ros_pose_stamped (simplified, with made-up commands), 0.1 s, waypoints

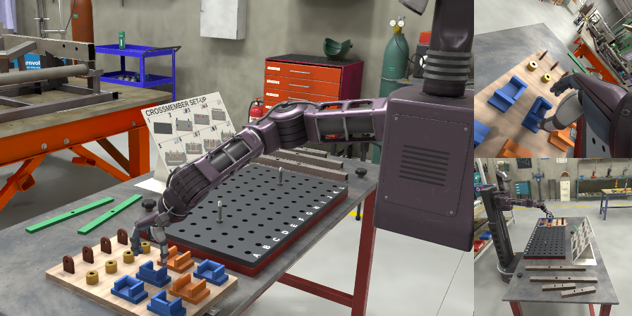R 560 117 60, 0 0 -100, 100 1 0, 58, tips 13 4 105, 20 75 105, 5 75 106, -8 34 56, -18 33 50. Base. Camera -101 828 588, 51 -80 -31, -84 -55 3
pose: {position: {x: 0.5600, y: 0.1166, z: 0.0602}, orientation: {x: 0.704, y: 0.710, z: -0.002, w: 0.000}}
gripper: {position: 0.0577}
thumb: {thumb_x: 0.0127, thumb_y: 0.0044, thumb_z: 0.1045}
index: {index_x: 0.0198, index_y: 0.0746, index_z: 0.1054}
middle: {middle_x: 0.0052, middle_y: 0.0749, middle_z: 0.1056}
ring: {ring_x: -0.0085, ring_y: 0.0339, ring_z: 0.0556}
little: {little_x: -0.0176, little_y: 0.0330, little_z: 0.0499}
base: {forward: 0.0000, left: 0.0000, turn_left: 0.000}

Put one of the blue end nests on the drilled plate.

pose: {position: {x: 0.5605, y: 0.1163, z: 0.0537}, orientation: {x: 0.707, y: 0.707, z: 0.000, w: -0.001}}
gripper: {position: 0.0580}
thumb: {thumb_x: 0.0128, thumb_y: 0.0041, thumb_z: 0.1045}
index: {index_x: 0.0198, index_y: 0.0748, index_z: 0.1054}
middle: {middle_x: 0.0051, middle_y: 0.0755, middle_z: 0.1051}
ring: {ring_x: -0.0086, ring_y: 0.0340, ring_z: 0.0562}
little: {little_x: -0.0173, little_y: 0.0330, little_z: 0.0500}
base: {forward: -0.0001, left: 0.0005, turn_left: 0.000}
